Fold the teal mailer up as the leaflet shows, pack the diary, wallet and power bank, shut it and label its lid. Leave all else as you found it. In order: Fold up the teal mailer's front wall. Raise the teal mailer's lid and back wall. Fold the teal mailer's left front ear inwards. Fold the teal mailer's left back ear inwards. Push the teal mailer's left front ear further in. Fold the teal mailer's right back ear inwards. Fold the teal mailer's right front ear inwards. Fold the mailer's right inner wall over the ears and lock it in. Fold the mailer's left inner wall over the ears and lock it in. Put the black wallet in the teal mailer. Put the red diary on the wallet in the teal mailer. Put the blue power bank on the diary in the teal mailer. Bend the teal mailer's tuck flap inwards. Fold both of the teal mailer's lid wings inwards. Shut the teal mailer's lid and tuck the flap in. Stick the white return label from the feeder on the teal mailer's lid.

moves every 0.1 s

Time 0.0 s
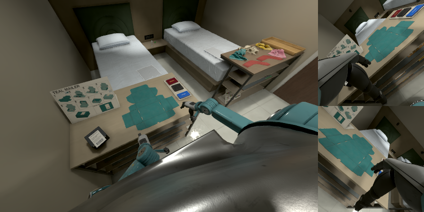C553 R549658354500600500455500589096t515488623i521606624m504606625e602592277 L480660298500600500545500411096t515512623i521394624m504394625e446612218 E473553

hold
R493495502t500505501i500495501m500495500 L496497508t500494501i500506501m500506500
R482488506500498501500 L489491522t500489501i500511501m500512500
R469481509500497502500t500504501i500494501m500495500 L481484534t500489501i500512501m500512500
R461476512500496502500t500506500i500495500m500495500 L476478540501500500500t500495500i500504500m500505500
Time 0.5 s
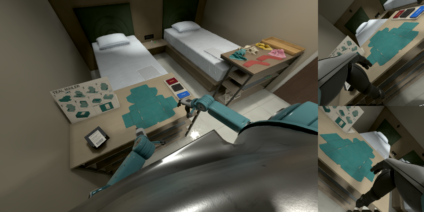C553 R542654356499600500453499588093t515493624i521600625m504601625e599593280 L476656306500600500545500411082t515502624i521405626m504405625e445611223 E473553

R457473513500496502500t500506500i500495500m500495500 L473471538502500501500t500495500i500504500m500505500
R457472512500496502500t500505500i500496500m500495500 L472465532504500502500t500492501i500505500m500503500e485493523
R457472512500496502500t500505500i500496500m500495500 L471460526505500502500t500498500i500501500e482493520
R457472513500495502500t500505500i500496500m500495500 L470459524505500503500t500493500i500503500m500503500e482492518
R456473513500495502500t500505500i500496500m500495500 L470459523505500503500t500502500i500499500m500501500
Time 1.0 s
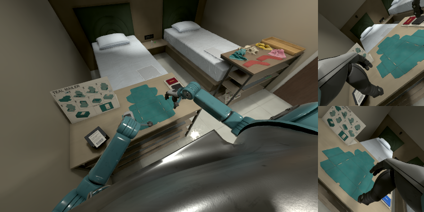C553 R517638364495600500445498584075t515502624i521591626m504592625e587597293 L460635324496600507545508411068t515494625i521411626m504410625e438607235 E473553

R456473513500496502500t500505500i500496500m500495500 L470459523505500503500t500502500
R457473513500496502500t500505500i500496500m500495500 L470458523505500502500m500499500
R457472513500496502500t500505500i500496500m500495500 L470458523505500503500
R457472512500496503500t500505500i500496500m500495500 L471459523505500503500e481484521
R457472512500496503500t500505500i500496500m500495500 L471459523505500503500e472479523
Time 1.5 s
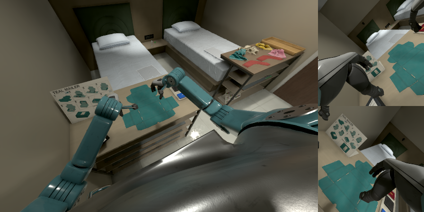C553 R494624370491600499439496579060t515510624i521585626m504585625e569596306 L444614336492598516544518412072t515497625i521409626m504409625e429601246 E473553

R457473513500495502500t500504500i500496500m500495500 L470459523505500503500e473477522
R457473513500495502500t500504500i500495500m500495500 L470460523505500502500e478478520
R457472513500496502500t500504500i500495500m500495500 L474464521505500502500e477477518
R457472512500496502500t500504500i500495500m500495500 L480471516504500502500e480479514
R457472513500496503500t500504500i500495500m500495500 L487482510
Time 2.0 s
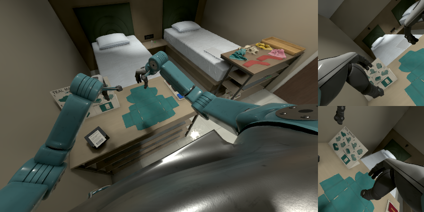C553 R471609377488599498433494574047t515516624i521578626m504577625e548588318 L431595347488596524543527414072t515497625i521409626m504409625e417589256 E473553

R457472512500496503500t500504500i500495500m500495500 L494492504
R457472512501496502500t500504500i500495500m500495500 L499499500501500500500
R457472512501496502500t500504500i500495500m500495500e466465516
R457473513500496502500t500504500i500494500m500495500e467460514
R458473514500496503500t500504500i500494500m500495500
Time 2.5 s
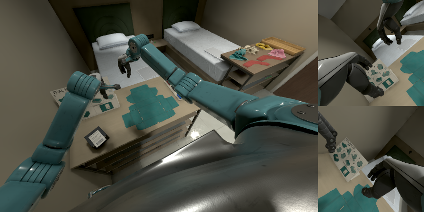C553 R450596383485599496429492570034t515521624i521570626m504570625e529571326 L430594348488596525543528414072t515497625i521409626m504409625e416587256 E473553

R463476511501497503500t500504500i500494500m500495500
R471481508501498502500t500504500i500494500m500495500
R483489505501498501500t500504500i500494500m500495500
R493495503t500505500i500494500m500495500
Rt500505500i500494500m500495500 L501500501
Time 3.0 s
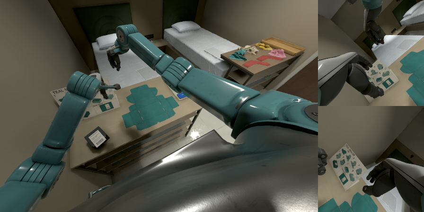C553 R437588387483599496426490566019t515527624i521561626m504562625e516557326 L430594347488596525543528414072t515497625i521409626m504409625e416588256 E473553

Rt500505500i500494500m500495500
Rt500505500i500494500m500495500
R500501500t500505500i500493500m500495500
Rt500505500m500495500 B499499500
Rt499505500m500495500 B496491500
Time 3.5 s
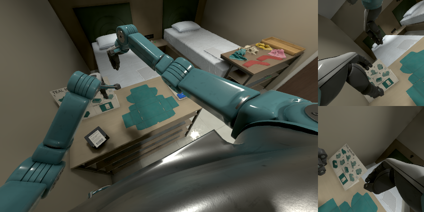C553 R438588387483598497426489566002t516535625i521551626m504553626e516557326 L430594348488596525543528414072t515497625i521409626m504409625e416587256 E473553

Rt499505500 B492479500
Rt500505500 B486467499
Rt500506500 B482457499
Rt501506498i500496498m500498499 B479449499
Rt501512495i499491496m500496497 B477445499
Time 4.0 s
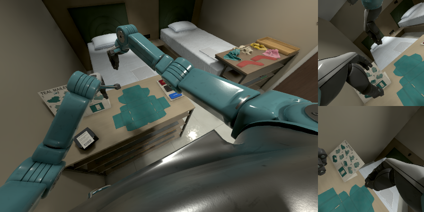C553 R437588387483598497426489566000t515541624i521551625m504550625e513557326 L430594348488596525543528414072t515497625i521409626m504409625e413587256 E473553

R500500500i499492497m500496498 B477445499
Rt501505498i500496498m500499499 B478449500
Rt501502499i500497499m500500501 B481455500
Ri500498499 B485464499
B489475499
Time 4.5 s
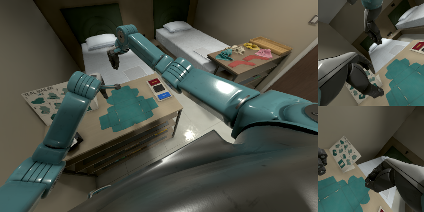C553 R437588387483598497426489566000t515541624i521551625m504549625e514557326 L430594348487596525543528414072t515497625i521409626m504409625e414587256 E473553

Rm500500499 B495487500
hold
hold
hold
hold
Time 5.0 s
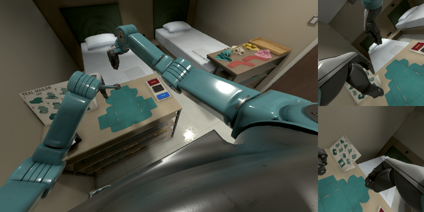C553 R438588387483598497426489566000t515541624i521551625m504550624e517557326 L430594348488596525543528414072t515497625i521409626m504409625e417587256 E473553

hold
hold
hold
hold
R500501500 L500501500
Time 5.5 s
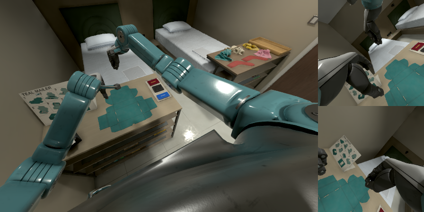C553 R437588387483598497426489566000t515541624i521551625m504550624e516557326 L430594348488596525543528414072t515497625i521409626m504409625e416587256 E473553

R501504500e499505500 L501504500e504507500
R500509500e499510499 L500509500e506513500
R499513500e499515499 L500513500e507518500
R499516500e499518500 L500516500e506520500
R500520500e499522500 L500520500e506524500
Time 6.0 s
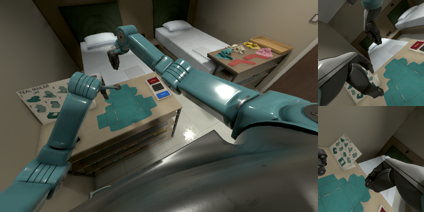C553 R438588387483598497426489566000t515541624i521551625m504550624e516557325 L430595347488596525543527414072t515497625i521409626m504409625e419588256 E473553

R500523500e499525500 L500523500e506526499
R500527500e499527499 L500527500e507528498
R500526500e500526500 L500526500e506526498
R500523500e500524500 L500522500e504524500
R500521500e500523501 L500520500e503523501
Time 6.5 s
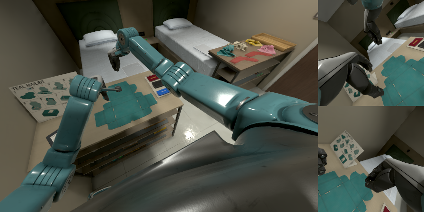C553 R438590386483598497426489566000t515541624i521551625m504550624e516560325 L431596347488596525543528414072t515497625i521409626m504409625e422592254 E473553

R500521500e500524501 L500521500e503523501
R500520500e500523501 L500521500e503523501
R500519500e500523501 L500519500e503522502
R500521500t500502499e500523501 L500520500e503523501
R500521500e500523502 L500521500e502523501
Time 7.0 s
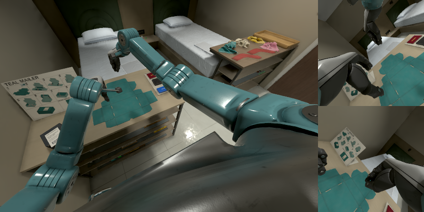C553 R438590385483598497426489566000t515541624i521551625m504550624e517562324 L431596345488596525543528414072t515497625i521409626m504409625e424593253 E473553

R500520500e500523502 L500521501e502523502
R500520500e499524502 L500520500e502523502
R500522500e499525501 L500521500e503524501
R500522500e500525502 L500521500e503523501
R500521500e500524502 L500521500e502523501
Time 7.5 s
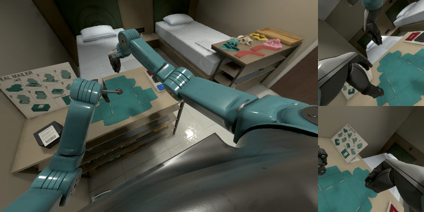C553 R439590383483598497426489566000t515540623i521551625m504550624e518564323 L432596344488596525543528414072t515497625i521409626m504409625e426595252 E473553

R500520500t501503499e500523502 L500520500e502523502
R500520500e500524502 L500520500e502523502
R500519500e500524503 L500520500e502523502
R500521501e500525503 L500521500e502524502
R500522500e500526503 L500522500e503524502
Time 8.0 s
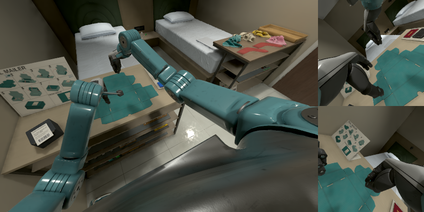C553 R440590381483598497426489566000t515541623i521551625m504550624e519566322 L433596342488596525543528414072t515497625i521409626m504409625e428596251 E473553

R500521500t501504500i500497499e500525503 L499521500e503524502
R500520500e499525503 L500520500e503523503
R500520500e499525503 L500520500e502523503
R500521500i499497499e499526503 L500521500e503524502
R501520500t500502499e500525503 L500520500e503524503
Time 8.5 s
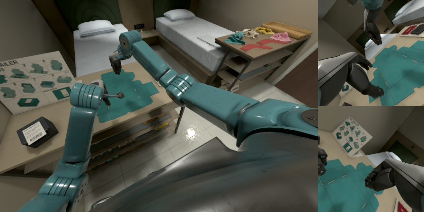C553 R442590378483598497426489566000t515541624i522551625m504550624e520569321 L434596339488596525543528414072t515497625i521409626m504409625e431598249 E473553

R501521500e500526503 L500521500e503524503
R500521500i500497499e499526503 L500521500e504524503
R500521500e499526503 L500521500e504524503
R500519500e499525504 L500519500e505524503
R500517500t501503499e499524505 L500517500e505523504
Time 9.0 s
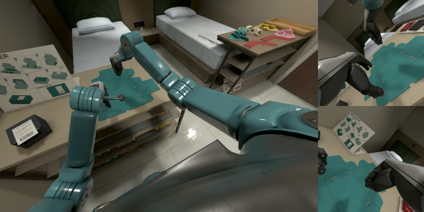C553 R444589375483598497426489566000t515541624i521551625m504550624e522570319 L436596335488596525543528414072t515497625i521409626m504409625e435598246 E473553

R500513500i499497499e498523505 L501513500e505522506
R500509499e499517504 L500509500e505516505
Rt501503499e499508502 Le506509502
Ri500497499
hold
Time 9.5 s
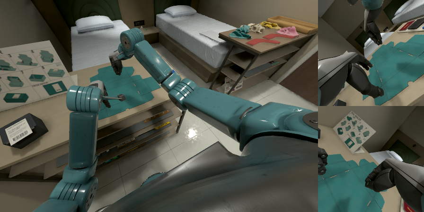C553 R445587373483598497426489566000t515541624i521551626m504550624e523572319 L437593333488596525543528414072t515497625i521409626m504409625e439600246 E473553

L500502500
hold
hold
R500498498 L499498498
R499499497e503498503 L499499497e491499499
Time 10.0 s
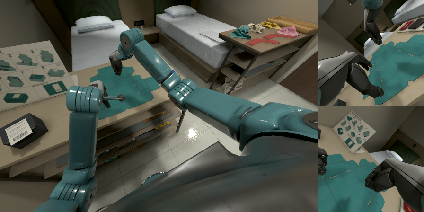C553 R445586372483598497426489566000t515541624i521551626m504550624e523572318 L437593333488596525543528414072t515497625i521409626m504409625e439600246 E473553

R496516502e505500502 L498514500498500499500e478498497
R494536510 L497533505495500497500e470497496
R493547515 L495543508493500496500e471496497
R493546514 L495542508493500496500e476494498
R495537511500500500500 L497533506494500497500e482493500
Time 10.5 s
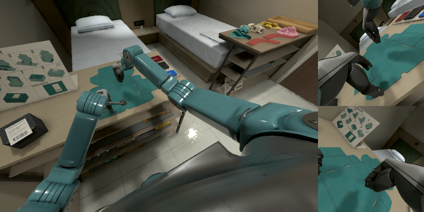C553 R442605377483599496426490566000t515541624i521551626m504550624e522573318 L435610335492599515545517412072t515497625i521409626m504409625e426598244 E473553

R496527508 L498524504496500498500e486494501
R498515505 L499513502e492497501
Ri500498499
L500500500
hold
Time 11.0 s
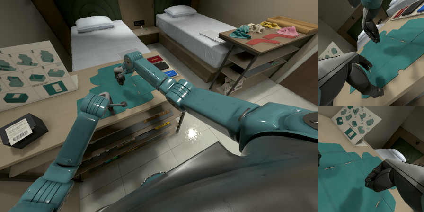C553 R441610379483598496426490566000t515541624i522551625m504550624e520572317 L435615336493599513545514412072t515497625i521409626m504409625e422596245 E473553

Rt500502499
Lt500501500i500499500m500501500
Lt500504500i499496500m500513497
Lt500509500i497490500m500535482
Lt500513499i495490499m501540463
Rt501503499 Lt500511498i495491498m502529455
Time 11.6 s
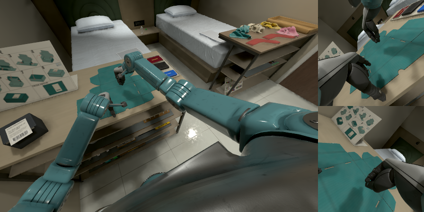C553 R441610379483598496426490566000t515541624i522551625m504550624e520572317 L435615336493599513545514412069t515506625i518399625m505444605e422596245 E473553

Ri499497499
hold
Rt501503500
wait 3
Ri500497499
hold
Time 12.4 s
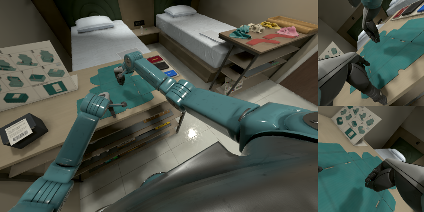C553 R441610379483598496426490566000t515541624i521551625m504550624e520572317 L435615336493599513545514412071t515512623i515396624m506456575e422596245 E473553

R500507500 L500504501t500490501i500506501
R500521500 L499512502499500499500t500485501i500512501
R500532500 L499521503498500499500t500486499i500511501
R500534500 L498527504498500499500t500489493i500507498
R500529500e497498499 L498527503t500488486i500508490
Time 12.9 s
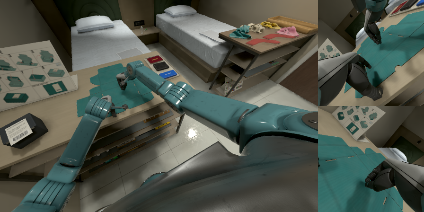C553 R441621379483599496426490566000t515541624i521551625m504550624e519573315 L435622337495599511545512411046t515495622i515410626m506456575e423597244 E473553

R500522499t500502499e498496501 L499522503499500499500t500490485i500510484
R501514500e498496501 L499515502t500494496i500505495m500500499
R500507500e499498500 Lt500493500i501509496m500500497
Rt501507498i499495498m500499500 Lt500500497i501502494m501500500
Rt503518493i498487495m500495498 Lt500496497i501504498m500501500
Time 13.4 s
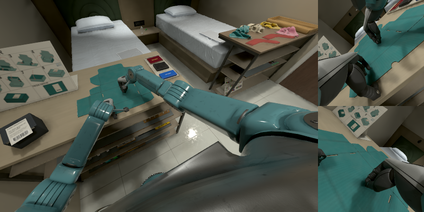C553 R441627379483598497426489566000t515541624i521550625m504549624e518572316 L434629338495599510545511411028t516483609i516424610m506456573e424598243 E473553

Rt504528487i498481491m501491496 Lt501490496i501508499m500500497
Rt505528486i499480490 Lt500501499i499498499m500500501
R501503499 Lt500499499i500501497m500500499
Lt500508500i500493497m500500502
Rm499493496 Lt500505500i500496498
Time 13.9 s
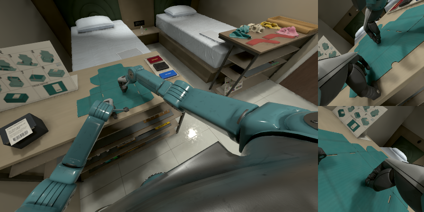C553 R441627379483598497426489566000t515543623i521550625m506547624e518572316 L434629338495599510545511411025t516481608i516425609m506457573e424598243 E473553

hold
Lm500500501
hold
Rt505526486
Rt504520490i499485493m500496498
R501505500t502512494i500491496m500498499
R502508500t501503498i501496499m500501501
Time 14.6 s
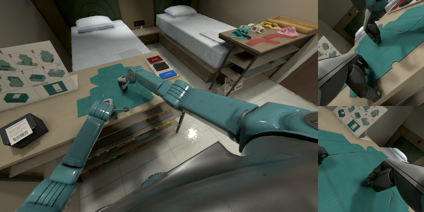C553 R440628379483598497426489566000t514544623i521550625m504547623e517571316 L434629338495599510545511411030t516485608i516421608m506457574e424598243 E473553

R502511500t501502499i501497499
R502513499t502514494i499489495m500498500 L500501501
R502516499t504525488i497482491m500495498
R503517499t504527487i497483491
R503518499m501495498
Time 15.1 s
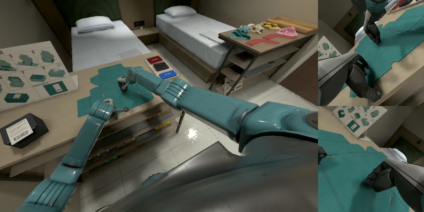C553 R439628380482598498426488566000t513546622i521549625m503545622e515570317 L434629338495599510545511411030t516485608i516421608m506457574e424598244 E473553

R504518498
Ri498481490
R504519498
hold
hold
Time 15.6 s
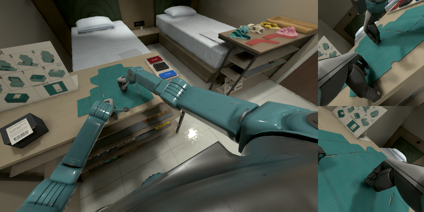C553 R439628381482598498426488566000t513546622i521548625m503545622e515569317 L434629338495599510545511411030t516485608i516421608m506457574e424598244 E473553

L498505504
L497508506
L497509506
L497507506
Ri497482491 L497505506
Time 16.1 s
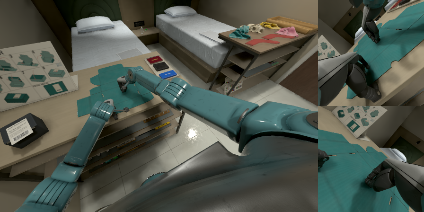C553 R439628381482598498426488566000t513546622i521548625m503545622e515569317 L433632340495599510545511411031t516485608i516421608m506457574e424598245 E473553

L497503507
L496502508
L496502507
L497502505
hold
R505519497
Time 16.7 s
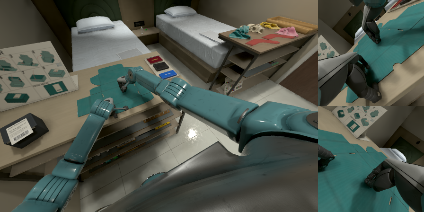C553 R439628381482598498426487566000t513547622i522548625m503544621e514569317 L432632342495599510545511411032t516486608i516421608m506457574e424597246 E473553

R505520497
hold
Lt500498499
hold
L498502503502500501500
L498500503506500504500t500497499
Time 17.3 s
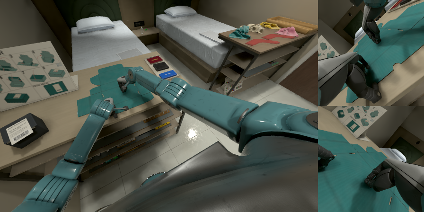C553 R439628381481598498426487566000t513547622i522547625m503544621e514569317 L432632342495599510545511411032t516486608i516421608m506457574e424597246 E473553

L498499503510500506500
L498498503512500506500
L498497503512500506500
L498496503511500506500
R505521496 L499495504511500505500t500497499
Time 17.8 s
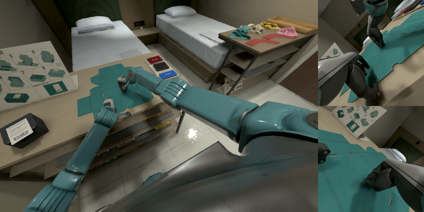C553 R439628381481598499426487566000t513547622i522548625m503545621e515569317 L432630342485595529542532415032t516486608i516421608m506457574e424601239 E473553

L499495504511500505500
L499495503511500505500
L499495503511500505500
L499495503511500505500t501496499
R505522495 L499495503511500506500
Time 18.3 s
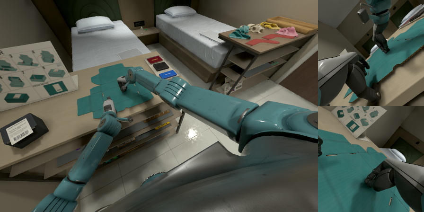C553 R439628381481598499426487566000t513547621i522548625m503545621e514568317 L432627342477586546539551423032t515486608i516421608m506457574e425604234 E473553

L499495504511500506500t502496499
L499496504510500505500
L499497504508500503500
R506522494 L499498504
Lt503496499
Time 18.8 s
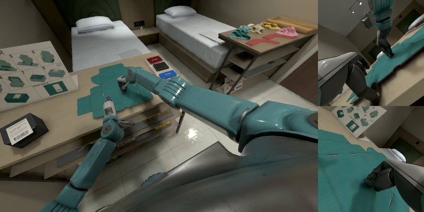C553 R439628381481598499426486566000t513547621i522548625m503545621e514568317 L432625342471577557535564431031t515485608i516421608m506457574e427606230 E473553

hold
hold
L498496507
L497492509
L496490510
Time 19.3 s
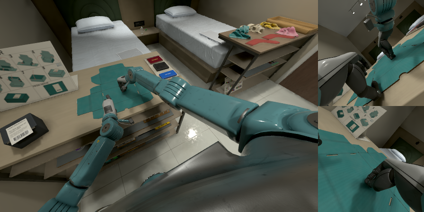C553 R439628381481598499426486566000t513548621i522548625m503545621e514568316 L431622344471577557535564432028t517482607i516421608m506457574e426605231 E473553

L497493507t500501500
L496491508501500501500t499503501
L495491510
L494492512500500500500
L493492514
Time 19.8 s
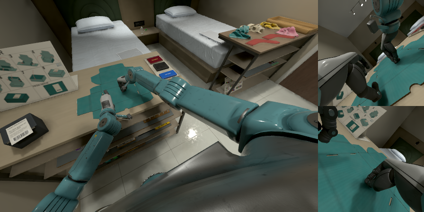C553 R439628381481598499426486566000t513548621i522548625m503545621e514568316 L429617348471576558534565432030t516485608i516421608m506457574e426604235 E473553

L493492515
L493493514
L495496510
hold
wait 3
L499502502
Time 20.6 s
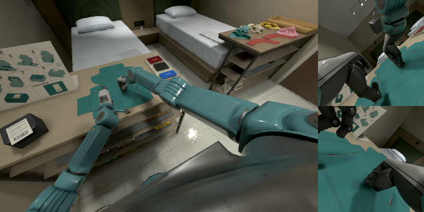C553 R439628381481598499426486566000t513548621i522548625m503545621e514568316 L427614353471576558534565432030t516485608i516421608m506457574e425601239 E473553

L498504503
hold
hold
hold
L500503498495500497500e495498501
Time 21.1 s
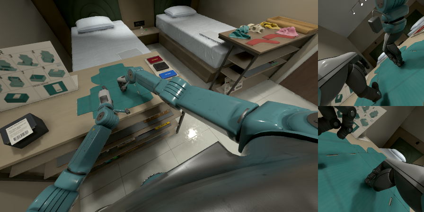C553 R439628381481598499426486566000t513548621i522548625m503545621e514568316 L427615353471576558534565432031t516485608i516421608m506457574e425601239 E473553

L502505494490500495500
L503506491485501493500
L504506489483501492500
L505506488482501491500
L506509488482501491500
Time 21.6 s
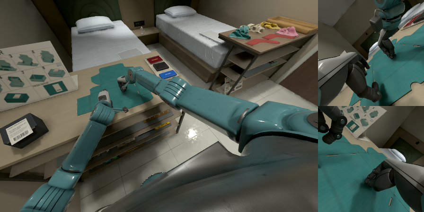C553 R439628381481598499426486566000t513548621i522548625m503545621e514568316 L429618346481591537540542418031t516485608i516421608m506457574e423599241 E473553

L505514489482501491500
L504520490483501492500
L503523493485500493500
L502522495489500495500e500497505
L501514498494500497500
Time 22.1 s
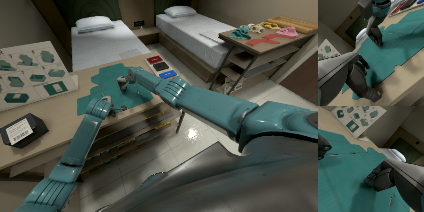C553 R439628381481598499426486566000t513548621i522548625m503545621e514568316 L432627340494599511543513410031t516485608i516421608m506457574e423598244 E473553

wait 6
L499501502
hold
hold
hold
L499505504
